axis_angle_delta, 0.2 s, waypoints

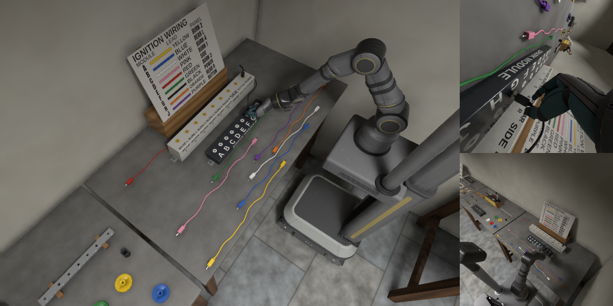R 559 162 936, 87 -2 -50, 0 100 -5, 10, tips 13 23 104, 13 55 105, 5 37 62. Base. Camera 159 859 1873, 30 -43 -85, -81 -59 1

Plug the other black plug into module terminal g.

position: 0.1 -0.1 0.1; gripper: 1.0; thumb: 0.0 -0.1 -0.1; index: 0.0 0.0 0.0; middle: 0.0 0.0 0.0
base: 0.0 0.0 0.0
